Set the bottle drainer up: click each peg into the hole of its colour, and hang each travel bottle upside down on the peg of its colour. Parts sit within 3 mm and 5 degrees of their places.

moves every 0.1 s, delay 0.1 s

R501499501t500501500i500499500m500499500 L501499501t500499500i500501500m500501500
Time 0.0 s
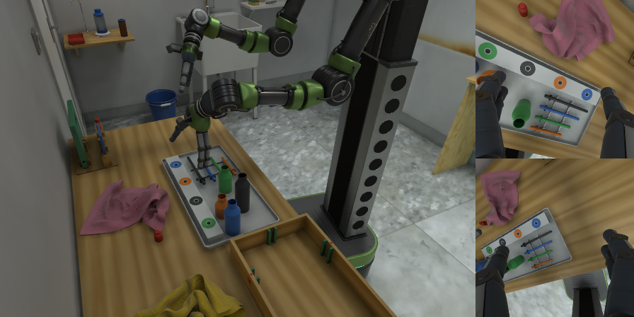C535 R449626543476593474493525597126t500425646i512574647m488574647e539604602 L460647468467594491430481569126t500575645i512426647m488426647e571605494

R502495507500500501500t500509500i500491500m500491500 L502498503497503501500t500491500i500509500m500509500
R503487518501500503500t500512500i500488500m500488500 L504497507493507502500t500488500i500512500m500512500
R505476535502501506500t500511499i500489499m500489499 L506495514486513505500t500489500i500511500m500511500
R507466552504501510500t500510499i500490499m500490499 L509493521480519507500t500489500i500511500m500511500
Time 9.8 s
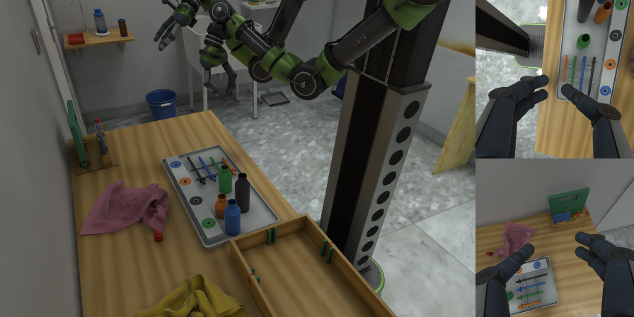C535 R435587536432571481473500596056t500463645i512536647m488536647e523611553 L487619512527595484411518457017t500517646i512483646m488483646e553595482

R502530499e503528499 L502531499e500527499
R502528499e502527500 L502528499e500526500
R502525500e499526500 L502525500e499525500
R502524500e499526500 L501524500e499525501
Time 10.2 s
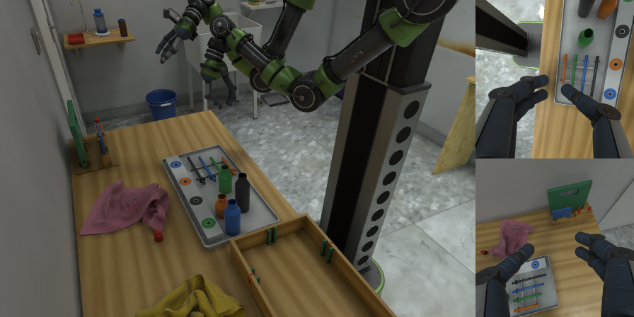C535 R435597536432571481473500596056t500463645i512536647m488536647e524621553 L487630512527595484411518457017t500517646i512483646m488483646e554605482

R502525500e499526500 L501525500e499525501
R501525499e499526500 L501525499e499525500
R501525499e500526500 L501526499e499526500
R501524499e498526500 L501524499e499525500
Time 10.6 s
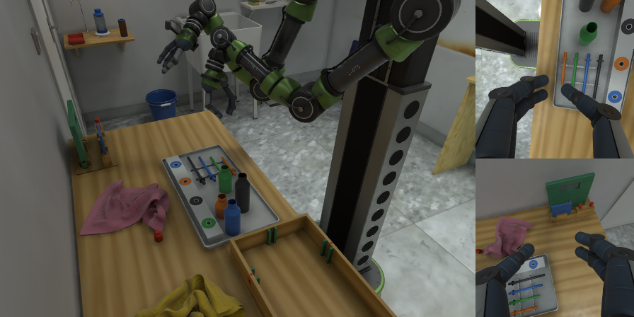C535 R435606536432571481473500596056t500463645i512536647m488536647e524630553 L487639512527595484411518457017t500517646i512483646m488483646e553613482

R502524499e499526500 L502525499e499526500
R502525500e499526500 L502525500e499526501
R502525500e499526500 L502525500e499526501
R502525500e499526500 L501526500e499526501
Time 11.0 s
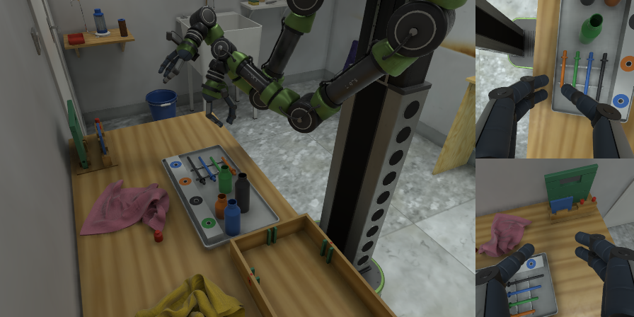C535 R435614536432571481473500596056t500463645i512536647m488536647e524639553 L487646512527595484411518457017t500517646i512483646m488483646e553622482

R501525499e499526500 L501525499e499526500
R501525499e499526500 L501526499e499526500
R501525499e499526500 L501525499e499526500
R502524500e498526500 L501524500e499525501
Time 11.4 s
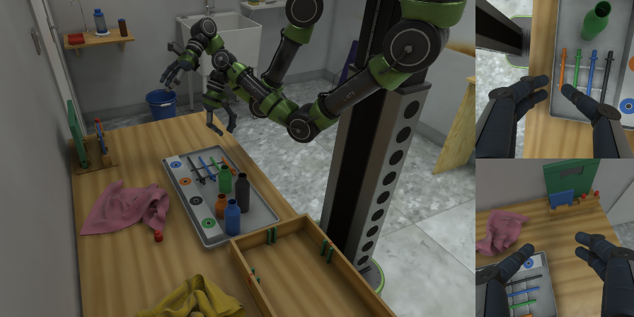C535 R435624536432571481473500596056t500463645i512536647m488536647e524648553 L487657512527595484411518457017t500517646i512483646m488483646e553631482

R502520500e495525501 L501520500e498524501
R502515500e495520501 L502515500e498520501
hold
L502503499
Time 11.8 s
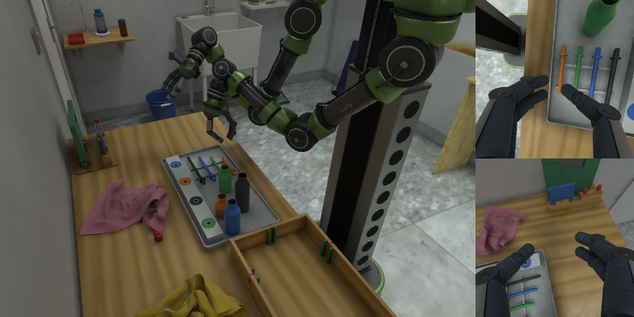C535 R435631536432571481473500596056t500463645i512536647m488536647e523656553 L487663512527595484411518457017t500517646i512483646m488483646e553640483

hold
hold
hold
R501500499
hold
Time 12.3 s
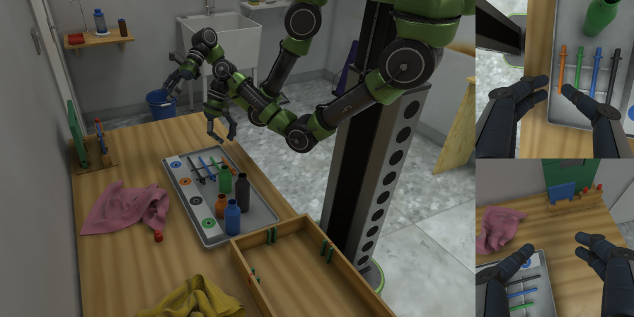C535 R435631536432571481473500596056t500463645i512536647m488536647e523657553 L487664512527595484411518457017t500517646i512483646m488483646e553641482

L501502500
L501508500
L501517500
L501528500
L501536500
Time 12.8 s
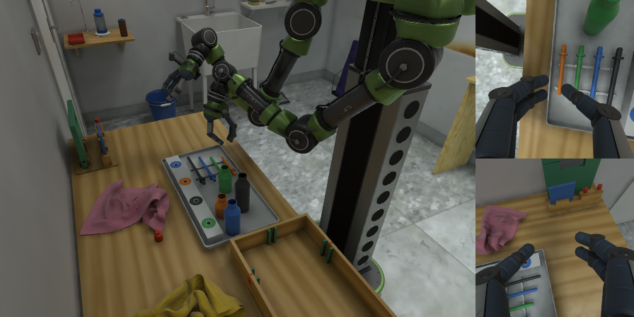C535 R435631536432571481473500596056t500463645i512536647m488536647e523657553 L487666512527595484411518457017t500517646i512483646m488483646e554641482

L501540500
L501541500
L501539500
L501535500
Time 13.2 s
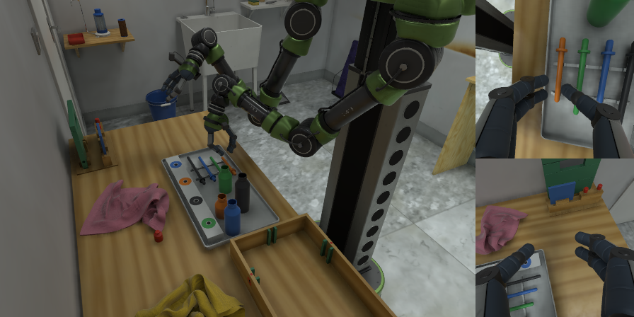C535 R435631536432571481473500596056t500463645i512536647m488536647e523657553 L487679512527595484411518457017t500517646i512483646m488483646e556644480

L502527500500500501500
L501518500
L501509500
hold
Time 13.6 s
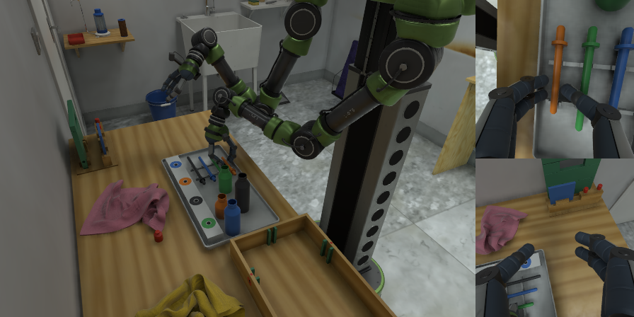C535 R435631536432571481473500596056t500463645i512536647m488536647e523657553 L487689512527595484411518457017t500517646i512483646m488483646e558645479

Lm500498501
hold
hold
Lt500495500i500504500m500502501
Lm500503501
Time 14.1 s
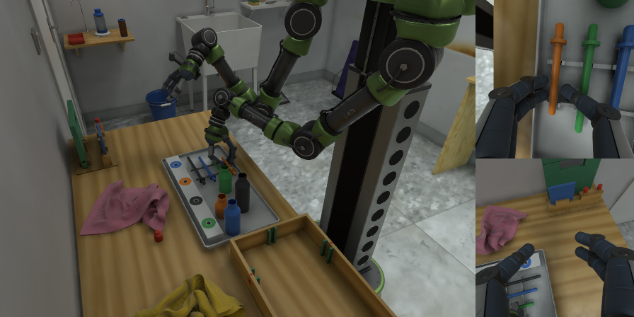C535 R435631536432571481473500596056t500463645i512536647m488536647e523657553 L487690512526595484411517457016t500517645i512483646m488485646e558645479

Lt500495500i500505500m500504501
Lt500495500i500505500m500505500
Lt500499500i500505500m500506500
Lt500491496i500506498m500508497
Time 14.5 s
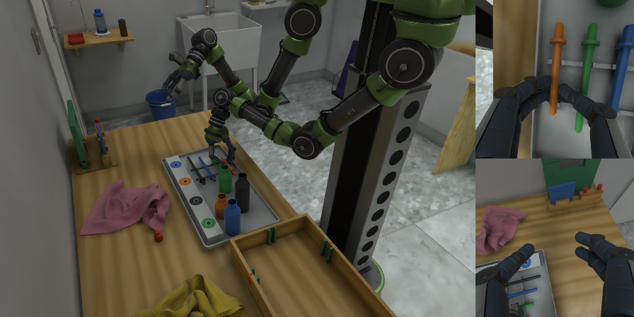C535 R435631536432571481473500596056t500463645i512536647m488536647e523657553 L487690513526595484411517457008t500513646i512488647m488488647e558645479

Lt500479488i500515492m500516491
Lt500469480i500523487m500524486
L501497499t500471482m500523487
L501490499t500478488i500518491m500518491
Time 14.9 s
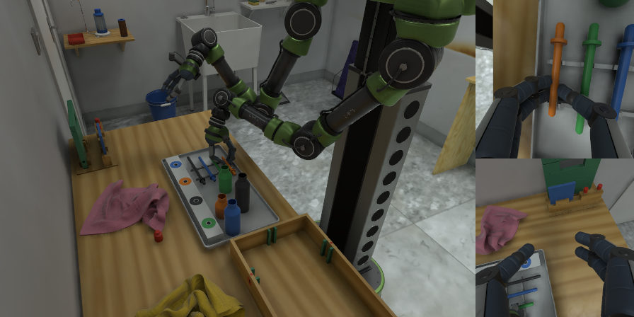C535 R435631536432571481473500596056t500463645i512536647m488536647e523657553 L487690513526595484411517457004t500510644i512489646m488490646e558645479

L500482499501499502500t500481490i500517492m500517492
L496474496502495506500
L490471493503491511500
L485470489505485518500
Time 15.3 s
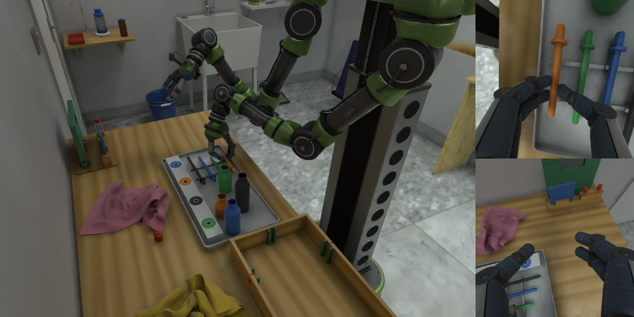C535 R435631536432571481473500596056t500463645i512536647m488536647e523657553 L486684512523596486412514455004t500510644i512489646m488490646e558645479

L483471486506480523500
L482473484507477527500
L481474483507477528500t500478488i500520490m500520490
L481475482507477528500t500475486i500522488m500522488
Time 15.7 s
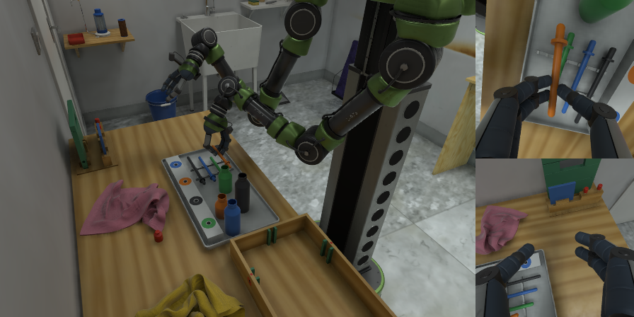C535 R435631536432571481473500596056t500463645i512536647m488536647e523657553 L479675508499600495423496436004t500510644i512489646m488490646e560648476

L481476481507477528500t500473484i500524487m500524487
L482478480507477528500
L482479480507477528500
L483481480507477528500i500524487
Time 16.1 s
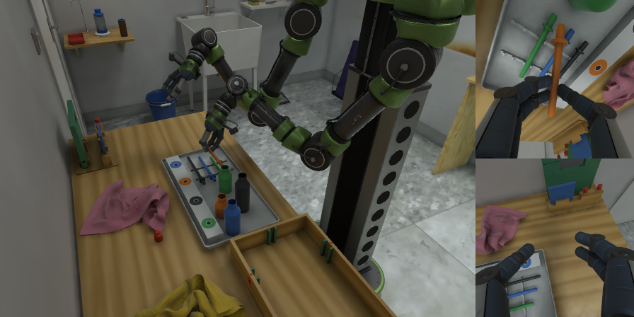C535 R435631536432571481473500596056t500463645i512536647m488536647e523657553 L472667501467595499448481417003t500510644i512489646m488490646e565651473

L483482479507477528500
L483485479507477528500
L484486479507477528500
L484489479507478527500
